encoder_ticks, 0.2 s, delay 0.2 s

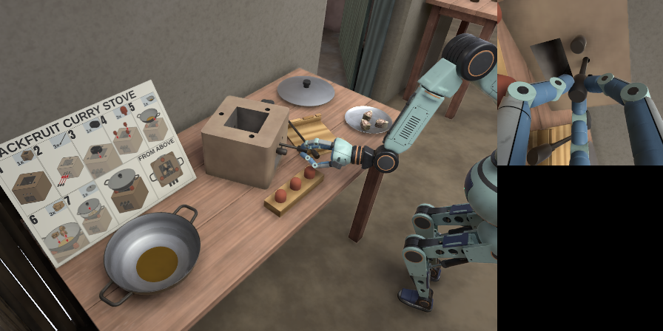R joints -41 40 108 32 -67 27, 561 368 110, 97 20 -12, 22 -68 70, 14, tips 0 -16 146, 12 6 145, -13 6 146. Torso joints 191. Base. Camera 251 1271 899, 37 -64 -68, -86 -50 0
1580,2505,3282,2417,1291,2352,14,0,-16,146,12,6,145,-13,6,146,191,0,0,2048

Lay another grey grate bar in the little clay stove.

1585,2510,3265,2415,1305,2347,0,-1,2,136,0,-2,139,4,-7,134,191,0,0,2048
